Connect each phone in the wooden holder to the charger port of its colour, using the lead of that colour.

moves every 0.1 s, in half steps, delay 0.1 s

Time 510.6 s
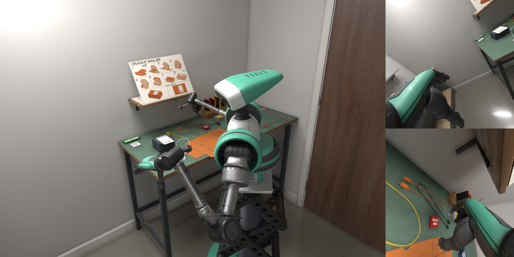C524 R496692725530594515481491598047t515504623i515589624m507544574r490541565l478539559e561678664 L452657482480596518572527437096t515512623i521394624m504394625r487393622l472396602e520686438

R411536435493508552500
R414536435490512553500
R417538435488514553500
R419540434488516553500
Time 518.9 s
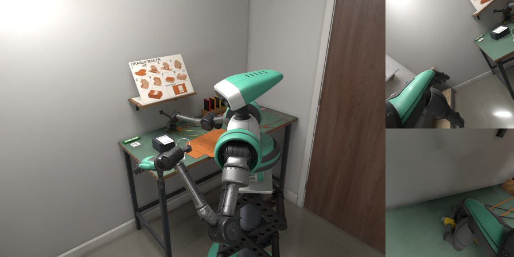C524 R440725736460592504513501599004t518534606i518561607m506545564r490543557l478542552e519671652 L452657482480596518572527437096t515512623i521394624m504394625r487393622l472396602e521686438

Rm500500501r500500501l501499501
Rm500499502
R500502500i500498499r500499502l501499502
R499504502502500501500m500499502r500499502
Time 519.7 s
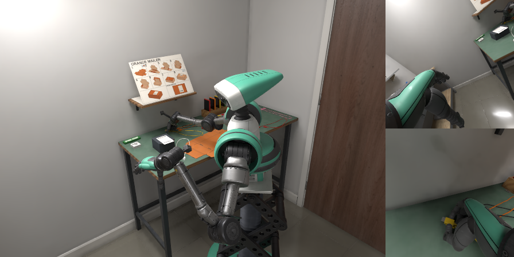C524 R439726736454589506513500599004t517533606i518561608m506544567r490541560l479541554e522675651 L452657482480596518572527437096t515512623i521394624m504394625r487393622l472396602e521686438

R503508500502500514500m500500502r500500502
R502506501502500511500t500501500m500500502
Rr500499502l501500501
Rm500500502l501500501
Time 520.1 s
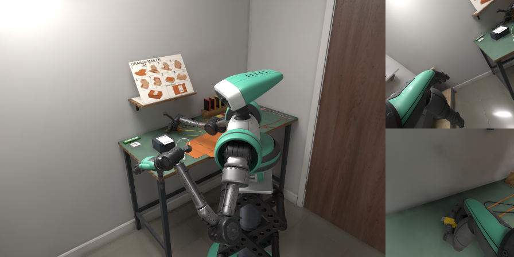C524 R439727736446584508513499599004t518533606i518561607m506544569r490541562l478540556e525679651 L452657482480596518572527437096t515512623i521394624m504394625r487393622l472396602e521686438

hold
Rr500500501l500500501
hold
Rt501505498i501496499
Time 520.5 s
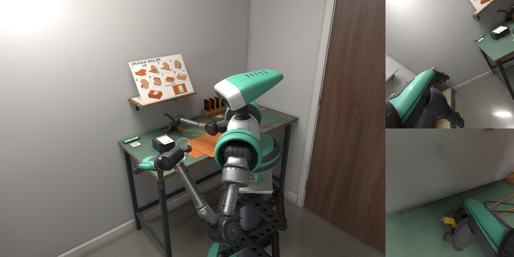C524 R439727736446584508513499599004t518533606i518561607m507543570r490540563l479539557e525679651 L452657482480596518572527437096t515512623i521394624m504394625r487393622l472396602e521686438

R500500500t501508496i501493497m500500498r500501498l500501498
Rt501510495i502492496m500500497r500500497
R500498500t500508497i501493497l501501498
R500496500t500504498i501496498m500500497r500500497l501501498
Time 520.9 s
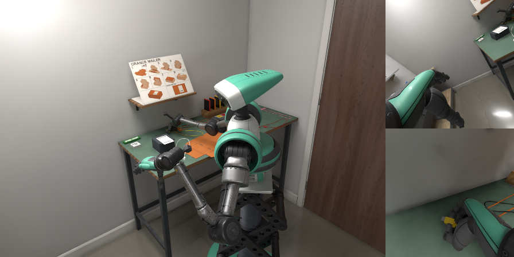C524 R439727736446584508513500599003t518534606i519560607m507544568r490541561l479540555e526680651 L452657482480596518572527437096t515512623i521394624m504394625r487393622l472396602e521686438

R500494500t500503499i500497499m500500497l500501498
R500492500m500500497r500501497l500500498
R500490500m500501498l500500498
R502486501
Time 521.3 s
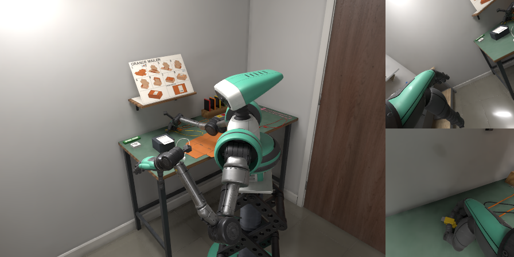C524 R439725736446584508513500599003t517534606i518560607m507544565r490542558l479541553e526680651 L452657482480596518572527437096t515512623i521394624m504394625r487393622l472396602e521686438

R502482501m500501499r499501499
R500478500
R500478500
R500484500
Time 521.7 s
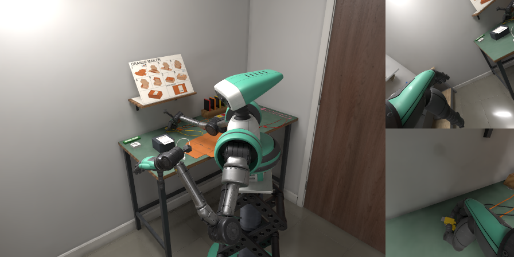C524 R439721736446584508513500599004t517533606i518560607m507545564r490542557l478541552e526680651 L452657482480596518572527437096t515512623i521394624m504394625r487393622l472396602e521686438

hold
hold
hold
R507494490t501505498i501496498r500501499
R516488479i501495498m500500499l500501499e532526501
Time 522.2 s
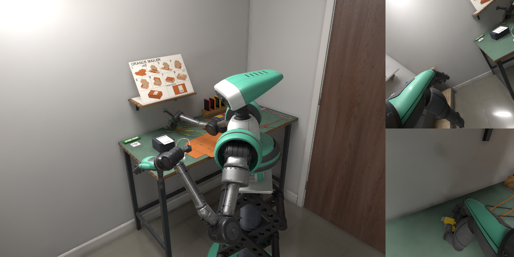C524 R439720736446584508513500599004t517534606i518560607m507545564r490542557l478541552e527681651 L452657482480596518572527437096t515512623i521394624m504394625r487393622l472396602e521686438

R523482472t501506498e543534500
R528476466e547534498
R540470460t500507497i501493497e555538496
R555460456t500509496i501492496e567538498
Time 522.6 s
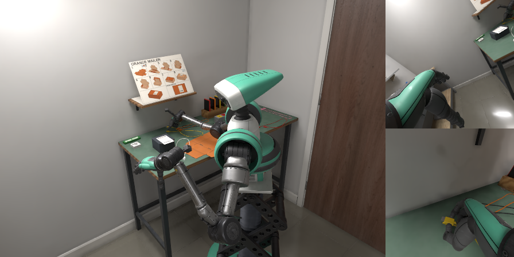C524 R445716730446584508513499599003t518534606i518560607m507545563r490543556l478542551e538688651 L452657482480596518572527437096t515512623i521394624m504394625r487393622l472396602e521686438

R570450453t501510495i502491495
R583442453501498496500t501511495i502490495
R588444466504496485500t502512494i502489494
R585450487509492474500
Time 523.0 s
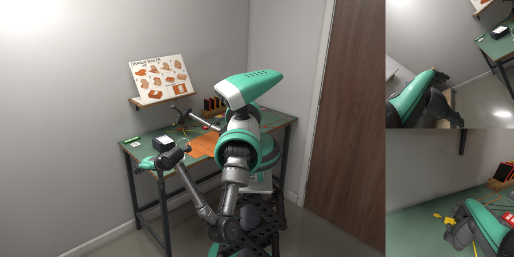C524 R460706720448585508513498599003t517534606i518560607m507545563r490543556l478542551e554694651 L452657482480596518572527437096t515512623i521394624m504394625r487393622l472396602e520686438

R583456510514488461500
R582462524517486450500
R582464531518486446500e544450545
R580464533519484444500t501510495i502490495
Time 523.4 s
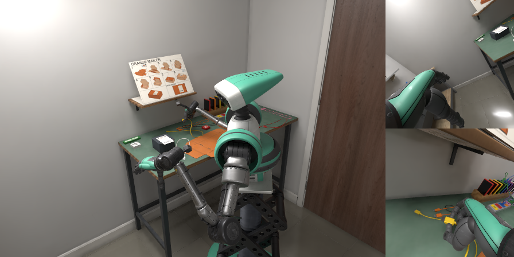C524 R478697722473595515502485599003t518534606i518560607m507545563r490543556l478542551e564687658 L452657482480596518572527437096t515512623i521394624m504394625r487393622l472396602e520686438

R580464530516484445500t500506497i501494497r500500499
R580466527512486444500t500505498i501495498
R581468526510488443500
R581468526510488443500
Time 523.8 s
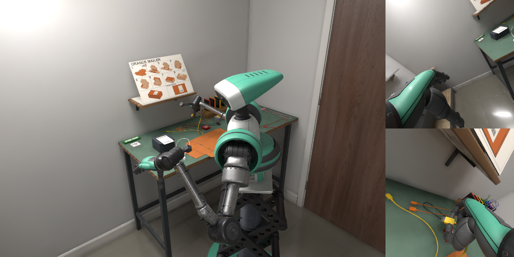C524 R497690729511596525483477596003t517534606i518560607m507545563r490543556l478542551e572677664 L452657482480596518572527437096t515512623i521394624m504394625r487393622l472396602e520686438

R580468523510488443500
R579470522508488443500
R577470521503488442500
R576470519503490442500
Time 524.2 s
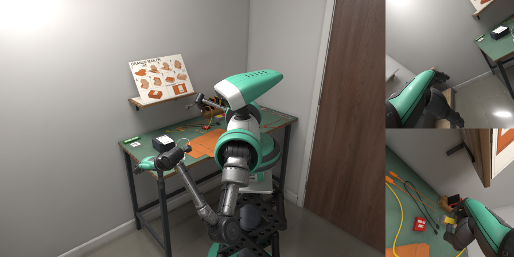C524 R515684734546582534465482592003t517534606i518560608m507545563r490543556l478542551e579670666 L452657482480596518572527437096t515512623i521394624m504394625r487393622l472396602e520686438

R574472515502492444500
R568474513501492448500t501506497i501494497
R552482511500494460500i501495498e523484500
R534490508500496473500t501505498
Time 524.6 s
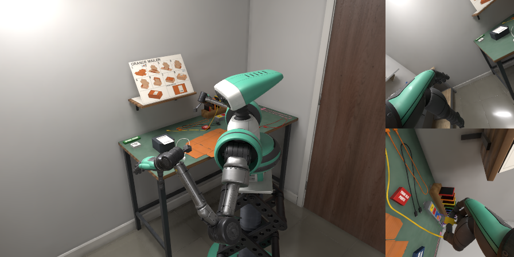C524 R531677738571559538455496589003t517534606i518560607m507545563r490543556l478542551e584667666 L452657482480596518572527437096t515512623i521394624m504394625r487393622l472396602e520686438

R518494503501498486500
hold
hold
hold
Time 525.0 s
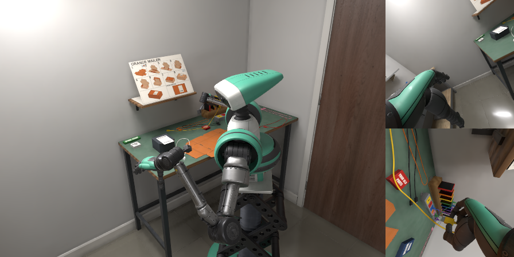C524 R534676738575552540453500589003t518534606i518560608m507545563r490543556l478542551e585667666 L452657482480596518572527437096t515512623i521394624m504394625r487393622l472396602e520686438

hold
hold
B497498501
B491493504
B484488507
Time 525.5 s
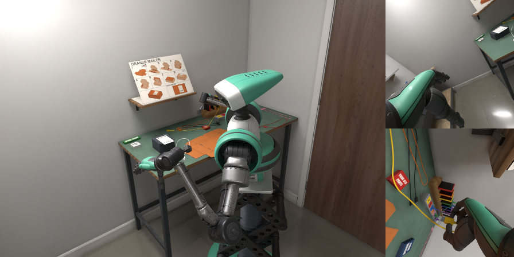C524 R534675739575552540453500588003t518534606i518560608m507545563r490543556l478542551e586667667 L453658482480596518573527437096t515512623i521394624m504394625r487393622l472396602e523686439

B478483510
B472479512
B467475515
B463472517
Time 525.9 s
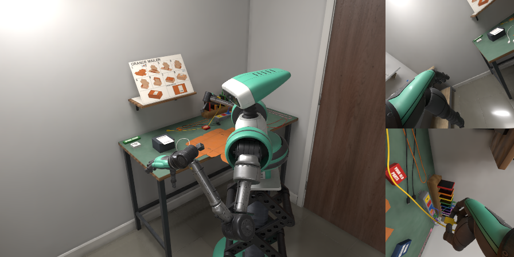C524 R541676744574552542450500587003t518534606i518560608m507545563r490543556l478542551e595666674 L468657485479596518575527440096t515512623i521394624m504394625r487393622l472396602e539686444

B461470518
B459469518
B459468519
B459468519
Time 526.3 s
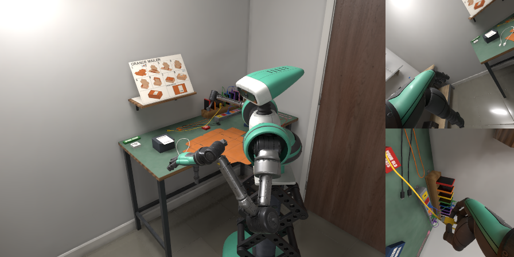C524 R550676752571553546446500584003t518534606i518560608m507545563r490543556l478542551e607666685 L491657489478596516578527444096t515512623i521394624m504394625r487393622l472396602e564686452

B461470518
B464473516
R498498499 B469476514
B473480512
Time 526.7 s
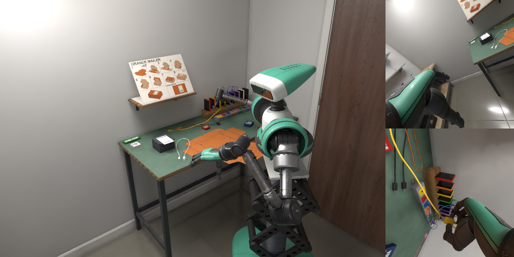C524 R558676760569553550442500581003t518534606i518560608m507545563r490543556l478542551e618666695 L512657494477596515581528448096t515512623i521394624m504394625r487393622l472396602e586686461

B479484510
B485489507
B492494503
hold
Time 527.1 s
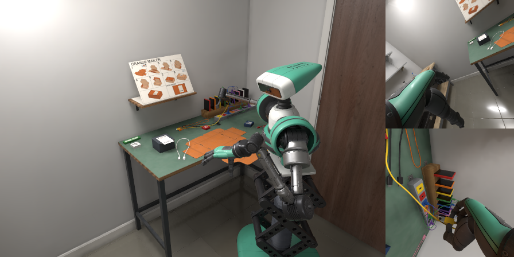C524 R561676763568553551440500580003t518534606i518560608m507545563r490543556l478542551e622666700 L521657497477596515582528449096t515512623i521394624m504394625r487393622l472396602e596686465

hold
hold
hold
hold
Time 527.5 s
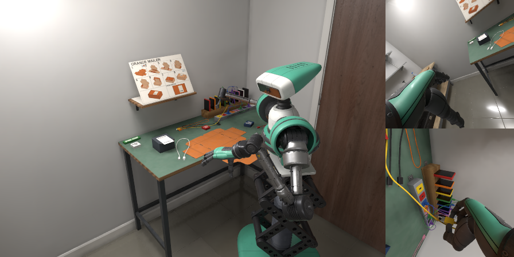C524 R560676763568552551440500580003t518534606i518560608m507545563r490543556l478542551e622666700 L520657496477596515582527449096t515512623i521394624m504394625r487393622l472396602e595686465

hold
hold
hold
R490524520
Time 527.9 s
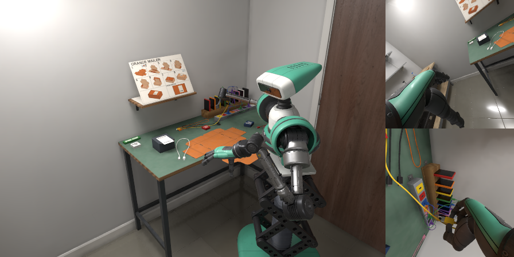C524 R561676763568553551440500580003t518534606i518560608m507545563r490543556l478542551e623666700 L520657497477596515582527449096t515512623i521394624m504394625r487393622l472396602e595686465

R481552546
R469578567t501506497i501494497
R463588575t501507496i501493496
R467580568t501509496i501492496
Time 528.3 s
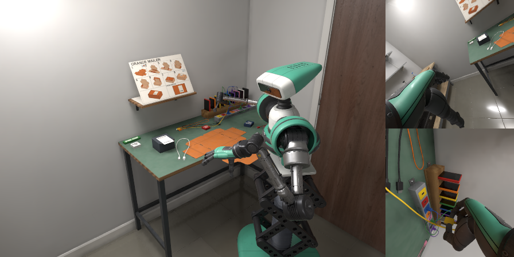C524 R555690775569552551440501580003t518534606i518560607m507545563r490543556l478542551e616662702 L520657497477596515582527449096t515512623i521394624m504394625r487393622l472396602e595686465

R474566555i501491495
R480558547t501511495i502489495
R480558540t501512494i502488494
R479556532
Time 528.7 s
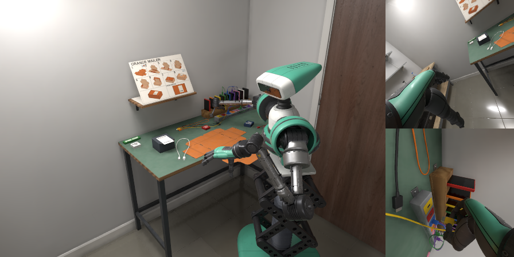C524 R551703785569552550441500580003t518534606i518560607m507545563r490543556l478542551e606663702 L520657497477596515582527449096t515512623i521394624m504394625r487393622l472396602e595686465

R483540520
R489524512
R495510504t501510495i502491495
Rt501506497i501494497
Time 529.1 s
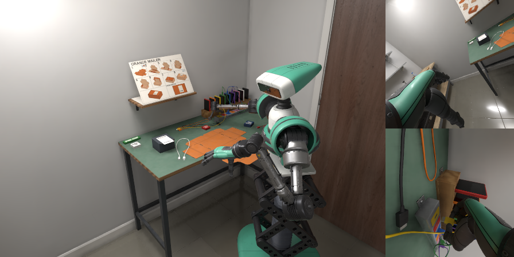C524 R548710788568553551440500580003t517534606i518560607m507545563r490543556l478542551e600668700 L520657497477596515582527449096t515512623i521394624m504394625r487393622l472396602e595686465

Rt501505498i501495497
hold
R499502502502500501500
R498508499508502499500
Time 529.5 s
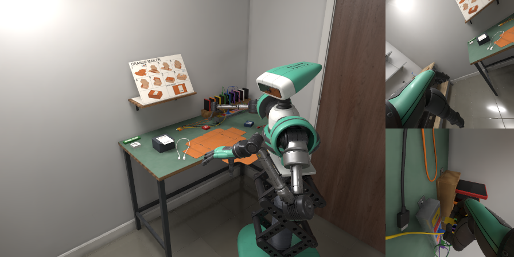C524 R548710788568552551440500580003t518534606i518560607m507545563r490543556l478542551e601668700 L520657497477596515582527449096t515512623i521394624m504394625r487393622l472396602e595686465

R497514498514504498500
R497514498
R498510499
R501508498
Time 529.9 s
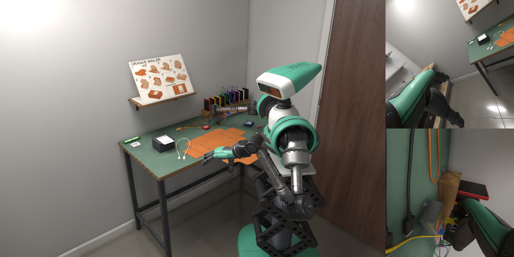C524 R548712788569549553441495581003t518534606i518560607m507545563r490543556l478542551e599670698 L520657497477596515582527449096t515512623i521394624m504394625r487393622l472396602e595686465

R501508498
R500508500
R500506500
R502504501
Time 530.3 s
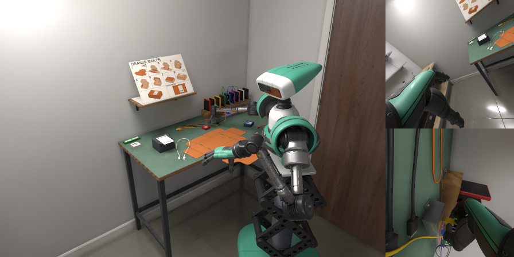C524 R548713788569549553441495581003t517534606i518560607m507545563r490543556l478542551e598671698 L520657497477596515582527449096t515512623i521394624m504394625r487393622l472396602e595686465

Rt501507497i501493497
R500504500t501508496i501492496
R498504499t502510496i502491496
Rt502511495i502490495
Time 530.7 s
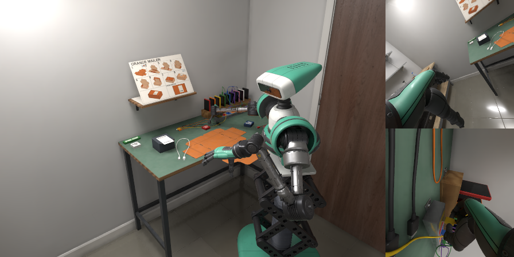C524 R548714788569549553441495581003t517534606i518560607m507545563r490543556l478542551e598671698 L520657497477596515582527449096t515512623i521394624m504394625r487393622l472396602e595686465

Rt502512494i502489494
R502502501
hold
hold
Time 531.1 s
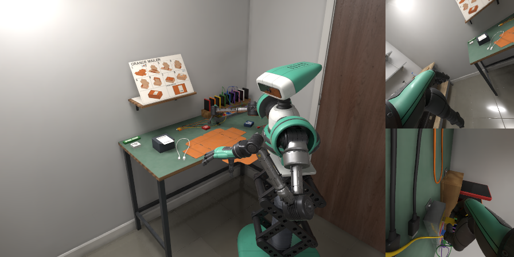C524 R548714788569549553441495581003t517534606i518560607m507545563r490543556l478542551e598671698 L520657497477596515582527449096t515512623i521394624m504394625r487393622l472396602e595686465

hold
R500504500t503519490i504483490m500500501r500500501
R500506500t504525483i505477484
R500510500503500500500t505526482i506477483
R500514500i506476483m500500499
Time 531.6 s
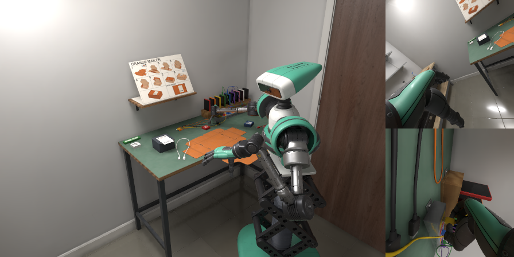C524 R548714788569549553441495581002t516535606i518559607m507545564r490543556l478542551e598671698 L520657497477596515582527449096t515512623i521394624m504394625r487393622l472396602e595686465

R499516502502500501500r500500499
R499520502500500503500
R499524502
R499526502500500500500
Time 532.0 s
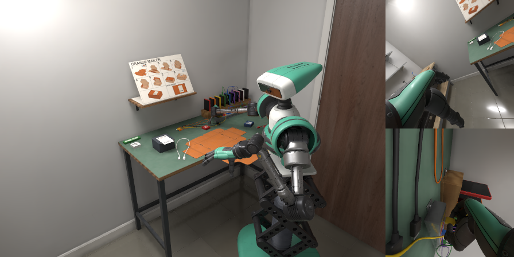C524 R548714788569548554442492581002t515535605i518560607m507545563r490543556l478542551e598672697 L521657496477596515582528449096t515512623i521394624m504394625r487393622l472396602e595686465

R499528502
hold
hold
R497526500498498499500
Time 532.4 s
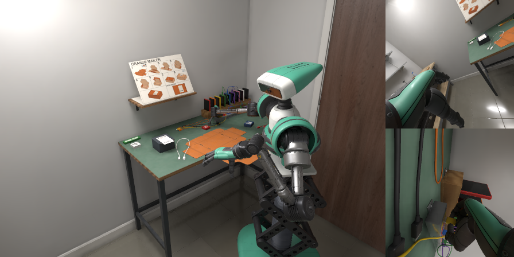C524 R548715788569548554442491581001t514536605i518560607m507545563r490543556l478542551e598672697 L521657496477596515582528449096t515512623i521394624m504394625r487393622l472396602e595686465

hold
hold
R499528502
R499532502
R499534502
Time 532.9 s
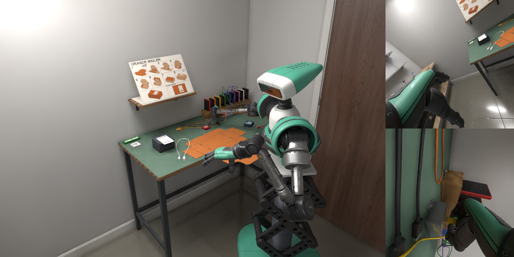C524 R548716788568548555442491581001t514536605i518560607m507545563r490543556l478542551e597673697 L521657496477596515582528449096t515512623i521394624m504394625r487393622l472396602e595686465

R499524502
R499526502
R499528502498500499500
hold
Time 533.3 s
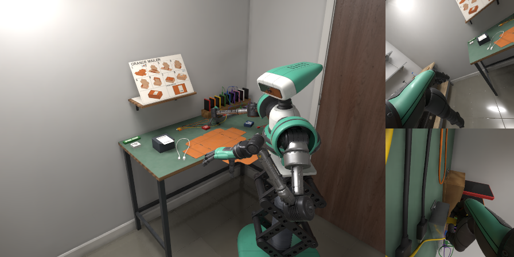C524 R548717788568548555441490581001t513536604i518559606m507545563r490543556l478542551e597673697 L521657496477596515582528449096t515512623i521394624m504394625r487393622l472396602e595686465

hold
hold
R499516502t508522487i505479486m500500501r500500501
R500508500t506509496i502491494m500499505r500499504l501498503
R499504502t504494502i499505500m500498508r500498508l501498506
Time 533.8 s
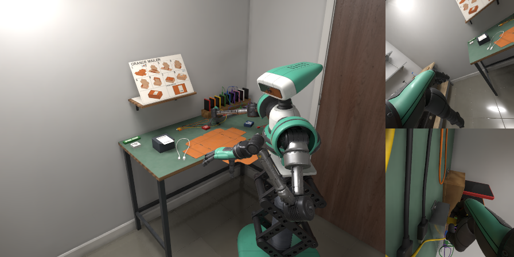C524 R548717788568548555441490581001t513536604i518559607m507545563r490543556l478542551e598673697 L521657496477596515582528449096t515512623i521394624m504394625r487393622l472396602e595686465

R500502500t503489503i499511501m500500507r500498505l501498507
R500500500t503488503i498512502m500500506r500499504l500499505
R500496500t502489502m500501506r500500504l500499503
R490492493t501496499i500502500m500500505r500500503
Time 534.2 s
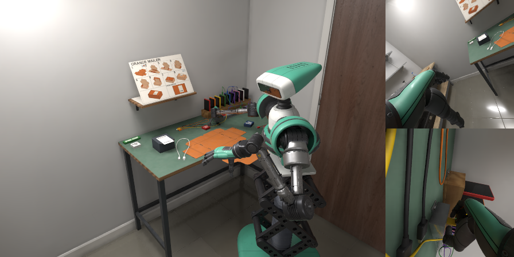C524 R548717788568548555441492580017t516525607i517570608m507543571r490540563l479539558e598672697 L520657497477596515582527449096t515512623i521394624m504394625r487393622l472396602e595686465

R477484480497500500500t501504499i501496500r500500503
R462464464491498498500i501495500m499500500r500500501
R455444446485498496500i500495500
R465426431485498496500i500496500m500500499
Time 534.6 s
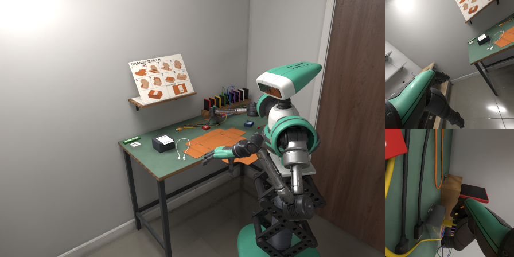C524 R542712783568550553441495580014t518527606i518568608m506544575r490540566l478539559e597671698 L520657497477596515582527449096t515512623i521394624m504394625r487393622l472396602e595686465

R483418420488498499500e527464520
R503418417492500501500t500501500
R514430418491502508500t499499499i500498499
R516462432483504522500t500504498i501494497m500500498r500500498l501500499
